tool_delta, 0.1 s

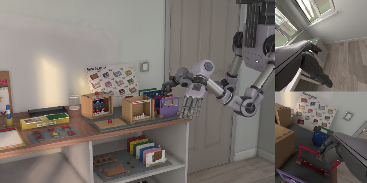R 179 615 2285, -30 95 -5, -47 -11 88, 0, tips 15 38 125, 21 54 126, 5 54 125, -11 40 66, -27 37 59. L 214 456 1400, -14 99 -5, 40 10 91, 96, tips 15 12 123, 26 -105 124, 5 -106 125, -16 -106 122, -40 -102 103. Base. Camera 747, 0 25 97, 100 0 0

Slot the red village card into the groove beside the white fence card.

R500500499500500500499t500504498i500497499m500499499r500500500l500500499 L500500500 B500500500
